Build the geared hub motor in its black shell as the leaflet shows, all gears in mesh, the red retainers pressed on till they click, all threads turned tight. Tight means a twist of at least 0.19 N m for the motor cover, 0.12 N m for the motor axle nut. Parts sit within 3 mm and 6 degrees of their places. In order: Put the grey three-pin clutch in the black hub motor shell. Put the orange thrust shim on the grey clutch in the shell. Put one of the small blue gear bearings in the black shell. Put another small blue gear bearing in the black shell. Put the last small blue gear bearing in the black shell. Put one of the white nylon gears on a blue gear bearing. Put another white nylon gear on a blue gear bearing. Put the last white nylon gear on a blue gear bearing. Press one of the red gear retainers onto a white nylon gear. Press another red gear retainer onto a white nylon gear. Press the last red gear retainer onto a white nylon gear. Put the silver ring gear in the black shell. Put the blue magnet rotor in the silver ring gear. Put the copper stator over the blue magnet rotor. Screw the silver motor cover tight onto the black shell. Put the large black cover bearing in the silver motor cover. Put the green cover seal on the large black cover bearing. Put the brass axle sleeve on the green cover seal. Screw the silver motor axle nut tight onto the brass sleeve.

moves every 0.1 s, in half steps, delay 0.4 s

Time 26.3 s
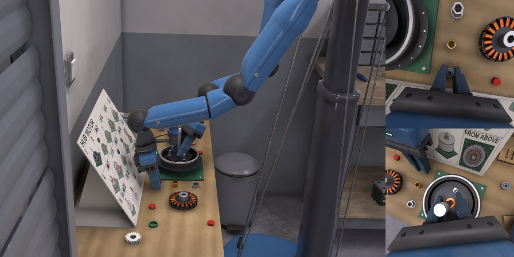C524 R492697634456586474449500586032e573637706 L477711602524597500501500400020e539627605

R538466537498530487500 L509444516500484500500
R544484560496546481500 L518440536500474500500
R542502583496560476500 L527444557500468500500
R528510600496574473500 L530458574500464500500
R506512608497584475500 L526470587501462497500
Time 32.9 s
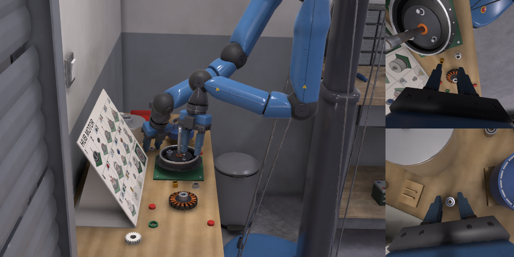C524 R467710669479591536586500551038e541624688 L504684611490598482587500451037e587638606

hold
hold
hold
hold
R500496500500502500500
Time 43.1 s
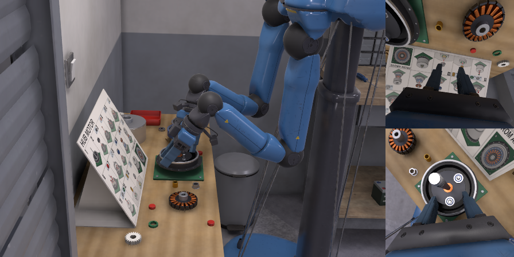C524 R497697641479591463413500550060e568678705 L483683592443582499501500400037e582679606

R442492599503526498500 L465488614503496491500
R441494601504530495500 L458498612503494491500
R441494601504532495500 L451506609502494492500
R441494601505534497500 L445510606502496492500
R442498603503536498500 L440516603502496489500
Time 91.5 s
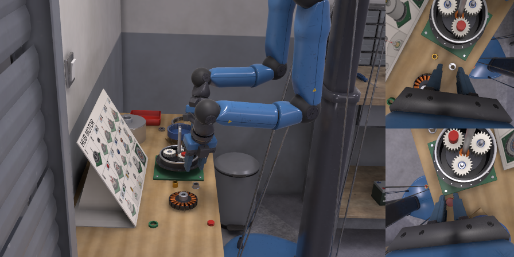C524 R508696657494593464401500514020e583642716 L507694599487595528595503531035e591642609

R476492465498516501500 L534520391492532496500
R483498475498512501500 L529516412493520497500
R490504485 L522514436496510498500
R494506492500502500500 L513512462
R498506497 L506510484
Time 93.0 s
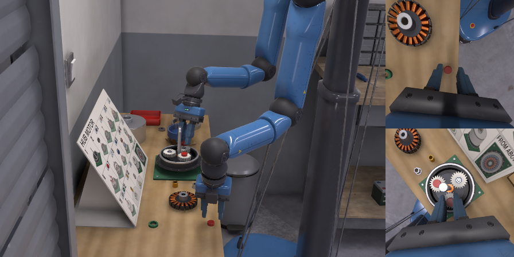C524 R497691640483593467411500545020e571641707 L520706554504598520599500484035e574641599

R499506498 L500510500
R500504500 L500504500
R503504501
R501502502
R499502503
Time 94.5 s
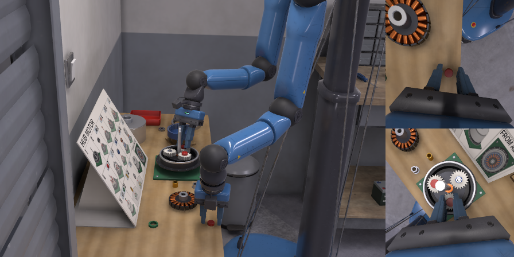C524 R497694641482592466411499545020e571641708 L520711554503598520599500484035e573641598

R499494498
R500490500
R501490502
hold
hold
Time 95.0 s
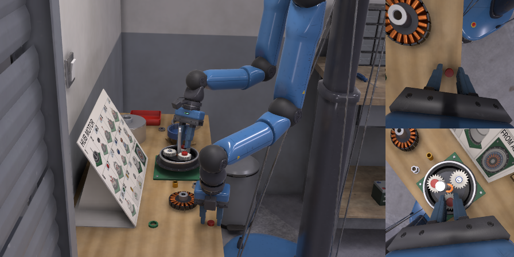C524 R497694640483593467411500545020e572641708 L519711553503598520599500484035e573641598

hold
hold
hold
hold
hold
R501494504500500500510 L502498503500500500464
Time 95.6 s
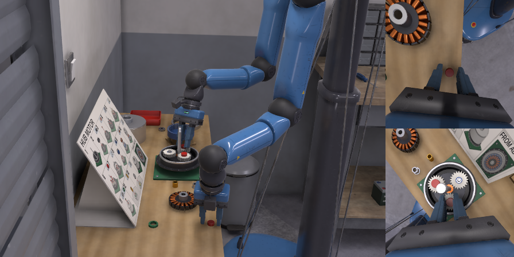C524 R497693640483593467411500545020e571641707 L519711553504598520599500484035e573641598

hold
hold
R502496503
hold
hold
hold
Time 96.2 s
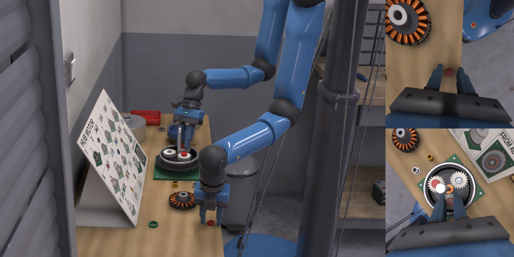C524 R497693640483593466411500545020e571641707 L519711554504598520599500484035e573641598

hold
R501496504 L500492500
R501488512 L498480501500502500500
R499484530502496499500 L490468514500508500500
R491488555504492499500 L477462533498516501500
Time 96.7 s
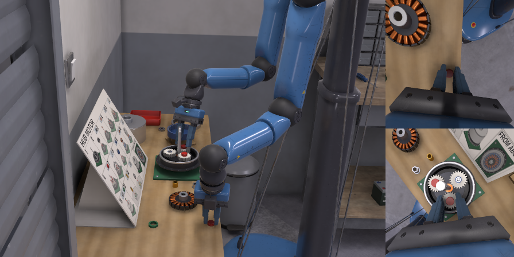C524 R497692641483593467411500545030e572641708 L519711554504598520599500484020e573641598

R485492576506486501500 L460460554498524501500
R481494596507480500500 L443462573498536501500
R479496607512474499500 L435468586498544501500
R480498609512470499500 L432472591498550501500
R486500610512468499500 L434476594500554500500
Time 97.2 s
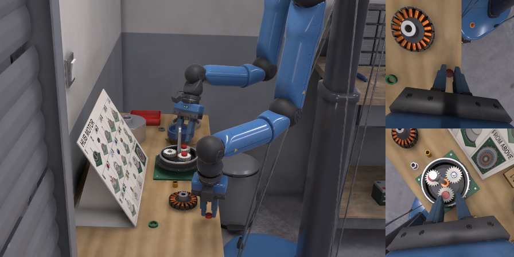C524 R496690647484593468409499542030e573641709 L517704557504598519597500477020e574641599

R488504610513468498500 L438478596503554501500
R488510610513468498500 L444482599504552499500
R488518610511468498500 L451484605503550498500
R487524608511470498500 L462488611503546498500
R486530607509472496500 L475492615503540498500
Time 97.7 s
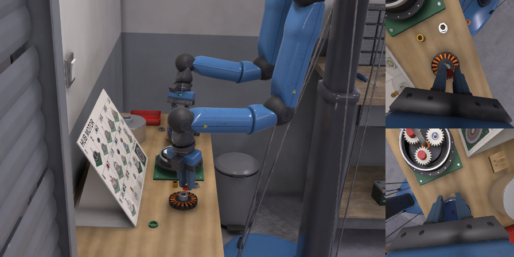C524 R492689676492596473402497518030e573642712 L500696581511598513579499439020e568641601

R486534600508478497500 L484492613502528499500
R486534592504486499500 L491490611
R487530577503492501500 L498490596503502501500
R491526557503496501500 L501492575
R493520536 L498496550
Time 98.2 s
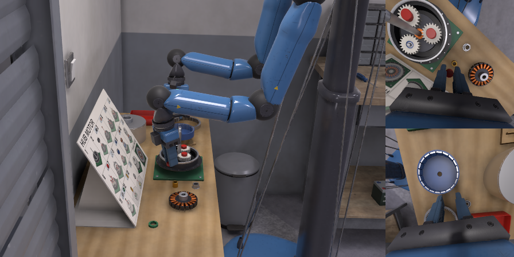C524 R488694706501598480401499488030e568641715 L488692610519598508544499410020e557639606

R495514518 L498504526
R497510507 L500508510
R501506502
hold
L502500499
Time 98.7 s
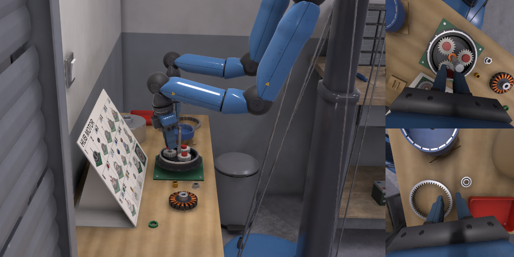C524 R486702725503598482402500481030e562640719 L487690634519598508539500408020e554637613

hold
L500500500
hold
hold
hold
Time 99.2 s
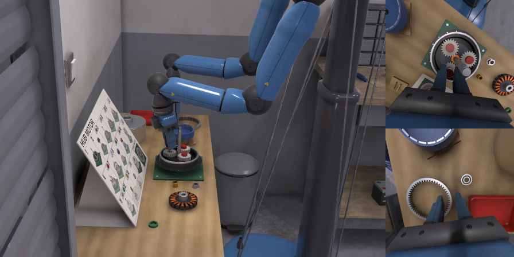C524 R485704726503598483402500481030e562640719 L487691635519598508539500408019e554637613

R497500499 L499500498
hold
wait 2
R502506503 L504502499
R503512505 L506506498
R502518503 L504508499
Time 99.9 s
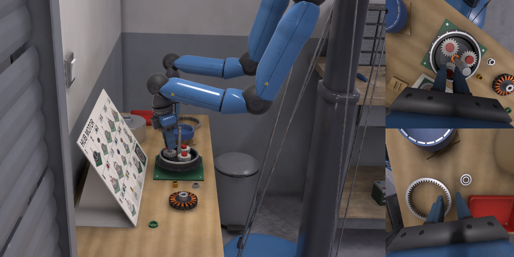C524 R485704726503598483402499481030e561640719 L487691635519598508539500408019e554637613

R502522503 L500510500
R501518502 L497508499
R500512500 L499506498
L502506499
R500502500
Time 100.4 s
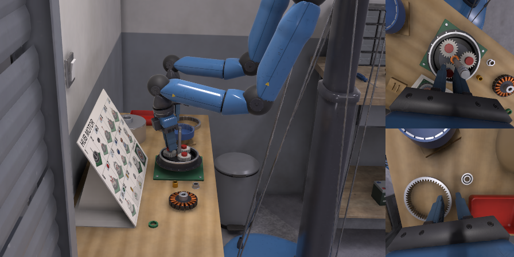C524 R485707727503598483402500481030e561640719 L488692635519598508539500408020e555638613

L504506499
L503506501
hold
L500506500
L499512498
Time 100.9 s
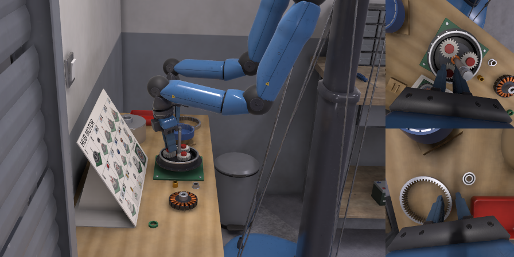C524 R485710727503598483402499481030e561640719 L487693635519598508539500408020e554637613

L501516497
L502518499
L503520498
hold
L503518498
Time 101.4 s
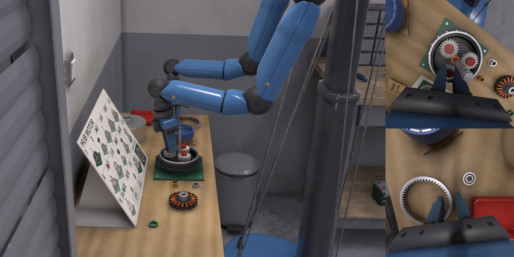C524 R486710727503598483402499481030e561640719 L487694635519598508539500408020e554637613

L503510498
L503502498
L503496498
L502492499
L499492498
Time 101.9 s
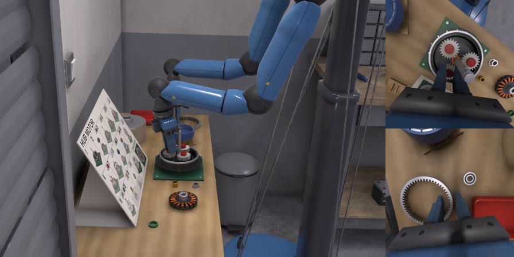C524 R486710727503598483402499481030e561640719 L487694635518598508539501408020e554637613

hold
L497494499
hold
hold
R500500500500500500470 L496494498500500500526
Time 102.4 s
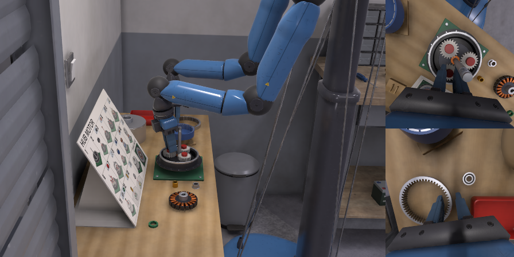C524 R485710727503598483402500481030e561640719 L488694635519598508539500408020e555638613

hold
hold
hold
hold
L500498500
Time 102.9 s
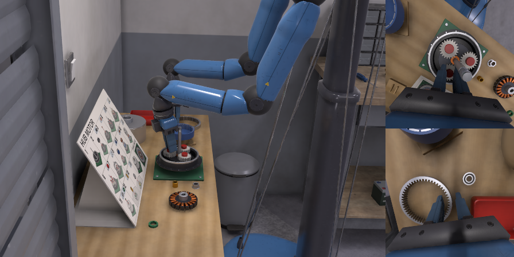C524 R485710727503598483402500481030e561640719 L488694635520598509539500408019e554637613

hold
hold
R502496499
R502484499 L502494499
R499466498 L501488494
R498438497 L503486486500496500500
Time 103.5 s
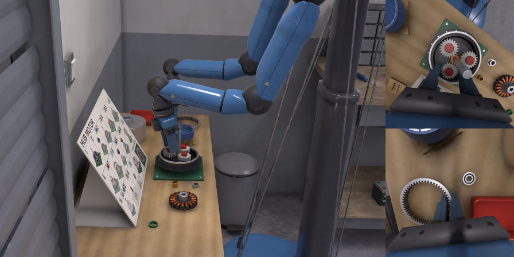C524 R485710727503598483402499481011e561640719 L487693635519598508539500408045e554637613

R499412491 L505486475500490500500
R499406477501494502500 L509486460501484502500
R498416458502488503500 L512490448501478502500
R494434429501484504500 L515498437503470501500
R490448405501480504500 L514504429504462499500
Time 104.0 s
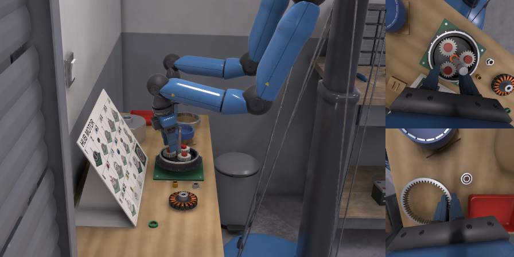C524 R485702727502598483402499481011e562640719 L487691633519598508540500408045e555638612

R488460391500478507500 L515510427504456499500
R485466387500476507500 L515514427505452497500
R482466386499472506500 L515518427505452497500
R482464386499470506500 L516520428505452497500
R482464386498470504500 L516518428505454494500
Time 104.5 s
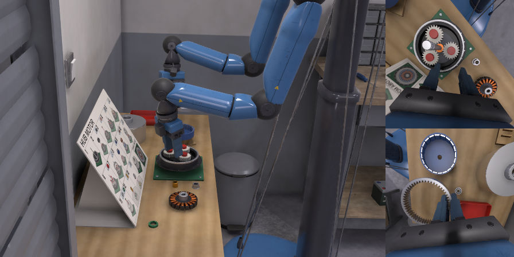C524 R484682711500599484405495470011e562640716 L490689618516598515562502422045e561639607

R485464387498470501500 L514514429507458493500
R488464384502470499500 L515510434507464495500
R495466384502470496500 L514508439504472495500
R505470385501470494500 L512508448502478496500
R514476386503470493500 L509506457503484498500
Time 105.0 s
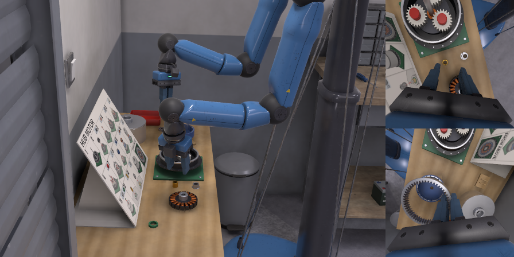C524 R479673680498599484416489446011e555638708 L495694598510596527591503458045e566640602

R524486386504472492500 L510506469
R532498391504476492500 L507506478499498498500
R535516406503480493500 L504508488
R529534426503484493500 L501506494
R522560451503486493500 L502504499
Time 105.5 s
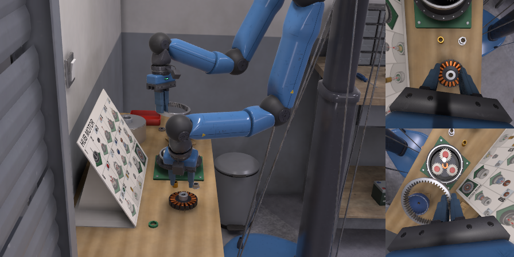C524 R479665647506599486435493424011e542631693 L498697582505594534599500483045e566640598

R514578471504488495500 L500502500
R506578488503492498500
R502566499
R499546503500500500500
R499530503
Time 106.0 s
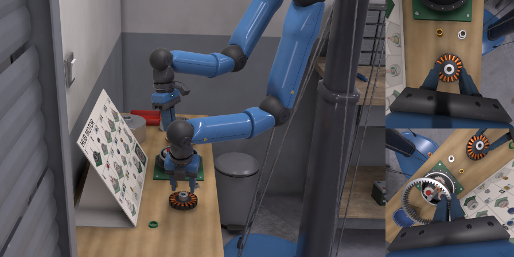C524 R486671625514599491449499414011e539624680 L499699578506594534599500484045e565640597

R499514503
R501504502
hold
R500498500502500499500
hold
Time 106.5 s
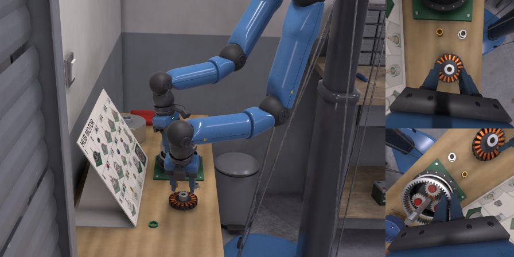C524 R487690622515598492454500411011e539623678 L499699578506594534599500484045e565640597

hold
hold
hold
R502496503502500499500
hold
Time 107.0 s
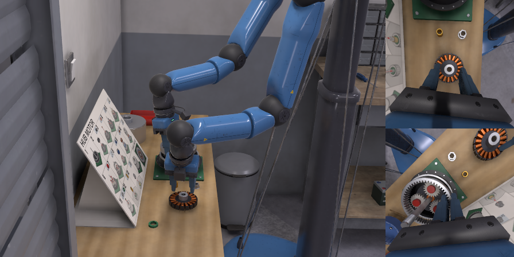C524 R487691622516598492454500411011e538623678 L499699578506594534599500484045e565640597

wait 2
R503502501502504499500
R504506502502508499500
R504508502
R501508502
R501508502
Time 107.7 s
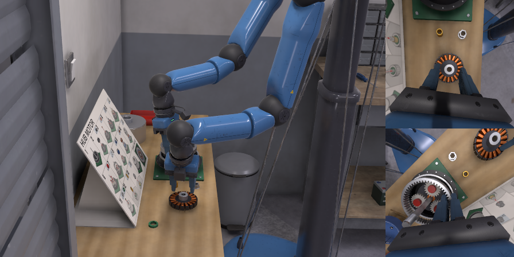C524 R487691622516598492453501412011e539623678 L499699578506594534599500484045e565640597

R500508500
R500508500
R501506502
R501502502
R501502502
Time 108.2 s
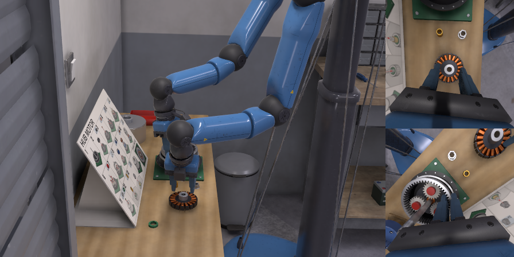C524 R488694622516598492451501413011e539623678 L499699578506594534599500484045e565640597

hold
hold
R500500500
R499500498
hold
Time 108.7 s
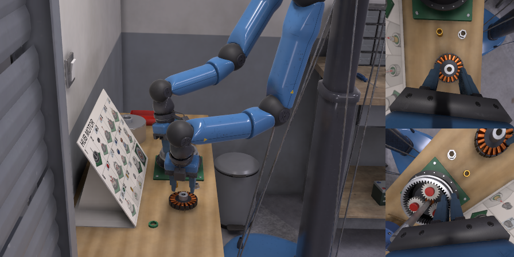C524 R488695622516598493451502413011e538622678 L499699578506594534599500484045e565640597

R500500500
hold
hold
hold
R498486501498498501517
R495470506499492503500
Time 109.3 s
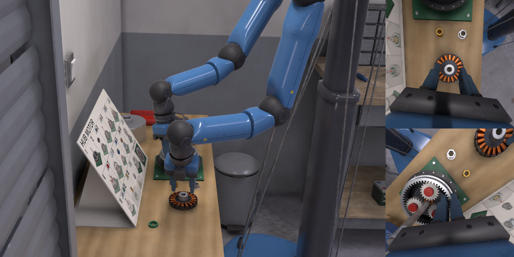C524 R488696622516598492451501413011e538622678 L499699578506594534599500484045e565640597

R486454522501478504500
R481446540502462506500
R475452573503442508500
R480466594505426507500
R486480602505416507500
R491490603505410507500
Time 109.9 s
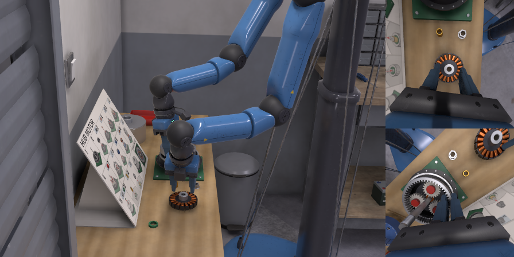C524 R487692622515599492455499411012e539624679 L499699578506594534599500484045e565640597

R501498599508406504500
R512504594509406503500
R529516587510406500500
R546526580512408496500
R559528578514410495500
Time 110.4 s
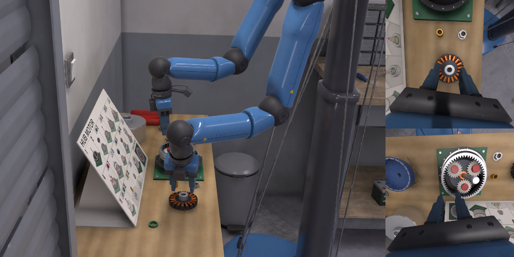C524 R482682648509600502525500403028e543630690 L498699579506594534599500484045e565640597

R566526578514412493500
R562522576513420491500
R556516573512434492500
R545512561510452493500
R533512548508468494500
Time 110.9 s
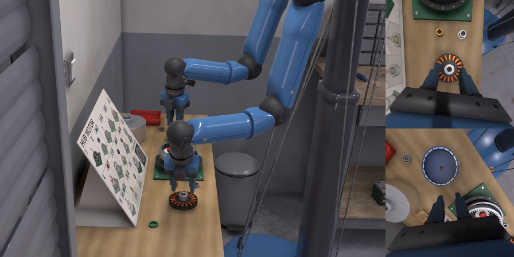C524 R489686669501599515587506452028e559639702 L499699578506594534599500484045e565640597

R519512531505482497500
R509512513502492499500
R502508503
R500504500
R500502500
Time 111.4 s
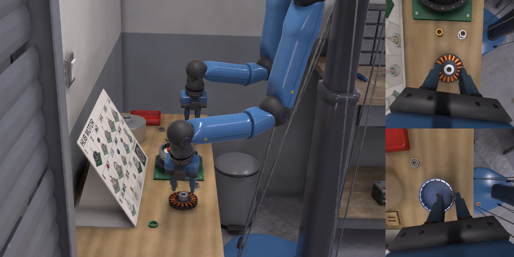C524 R505691689495597525599501515028e578642713 L499699578506594534599500484045e565640597

hold
hold
R500508500
R500518500
R502528499
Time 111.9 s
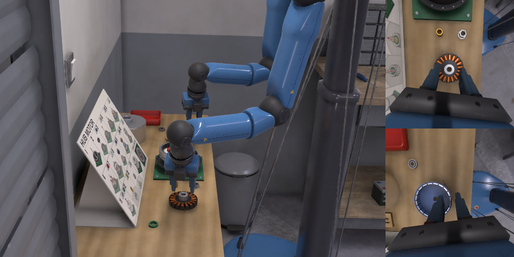C524 R506693691495597525598500519028e580642714 L499699578506594534599500484045e565640597

R502532499
R500524500
R500516500
hold
hold
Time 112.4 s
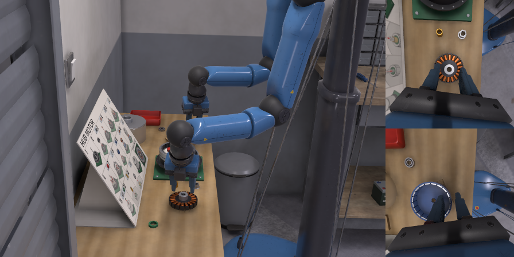C524 R506698691495597525598500518028e580642714 L499699578506594534599500484045e565640597

R500500500
hold
hold
hold
R500498500500500500472
hold
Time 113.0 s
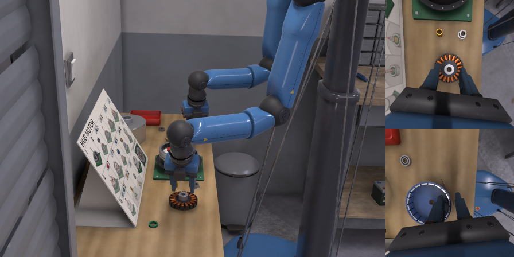C524 R506701691495597525598500519028e580642714 L499699578506594534599500484045e565640597

hold
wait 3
R501492502
R500480500
R496454498500494500500
R494428495497484499500
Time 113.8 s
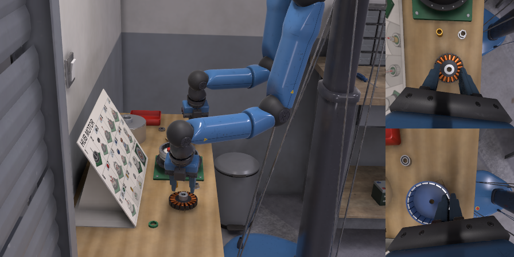C524 R506701691495597525598500519008e580642714 L499699578506594534599500484045e565640597

R484412484494466499500
R468412471492444496500
R452422458492428496500
R445434448492418498500
R446442440491414501500
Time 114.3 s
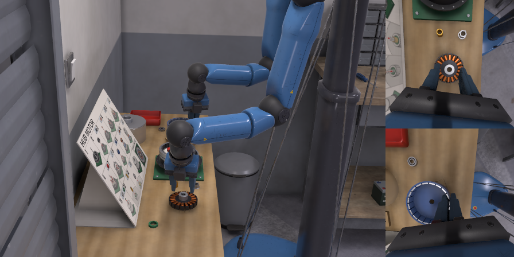C524 R506692691495597524597499524008e579642714 L499699579506594534599500484045e565640597

R453448435492412503500
R466450429495412506500
R479450420495414511500
R493452415496420512500
R503460416498430511500
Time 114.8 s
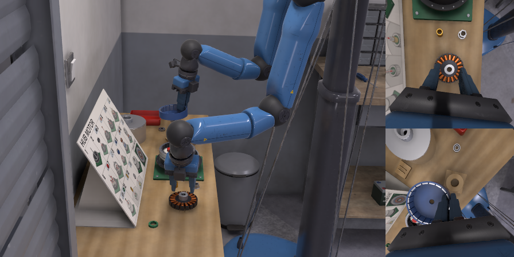C524 R493673679487599510559500581008e568641708 L499699578506594534599500484045e565640597

R510474423498450508500
R512488436499470506500
R509500457498486504500
R507506478
R504506492497500499500
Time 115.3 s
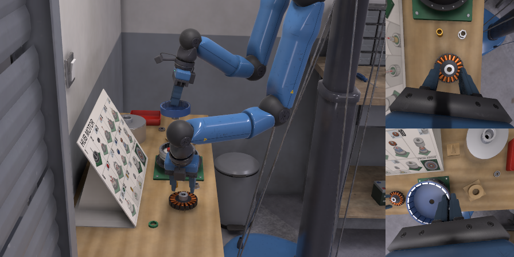C524 R488661657478597494483502599008e561639701 L499699578506594534599500484045e565640597

R503504501
R501500502497500499500
hold
hold
R501492504497500499500 L495492506498496501480
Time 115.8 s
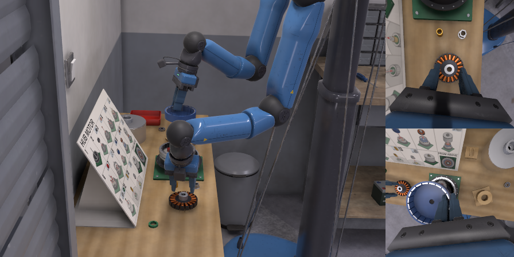C524 R490661646476597491469502595008e560638698 L499699578506594534599500484045e565640597

R498488508 L487482516497488499500
R495488521497504499500 L478470535494472495500
R489488534499508498500 L471462554490458492500
R491490550500516500500 L471462574485438493500
R493492561498524501500 L475468588484422494500
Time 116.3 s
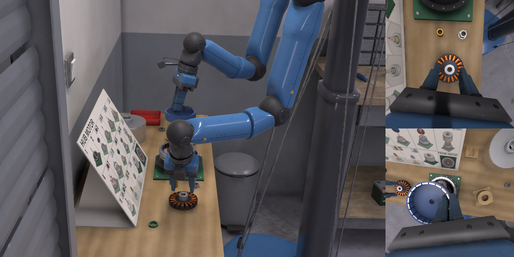C524 R490661646476597490469502595008e561638698 L498698579505594533599500485045e565640598

R502496569497528499500 L482472593487418495500
R507500573499526498500 L483476592489418498500
R508504568500518500500 L485484588493424500500
R507504559 L487490580495434503500
R504504548498502501500 L489496566497452502500
